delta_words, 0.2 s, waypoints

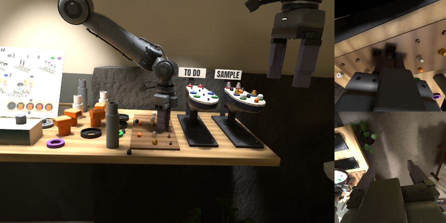R 245 60 521, 0 100 0, 8 0 -100, 94. L 5 319 928, 0 100 0, -43 0 -90, 26. Base. Camera 345, 2 27 96, 100 -6 0

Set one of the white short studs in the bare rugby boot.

R right 0 L down 4 ccw 1 B500500500
